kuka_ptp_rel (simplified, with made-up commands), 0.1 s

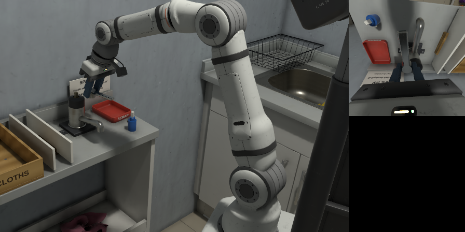R joints 13 19 94 3 48 -3, 640 -126 136, 33 -4 -94, 20 98 3, 29. Torso joints 370. Camera -69 909 724, 33 -82 -47, -91 -41 7

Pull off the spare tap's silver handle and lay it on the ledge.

PTP_REL {A1 1.59, A2 -0.81, A3 4.94, A4 6.27, A5 -5.94, A6 -10.73}
GRIP(0.1)
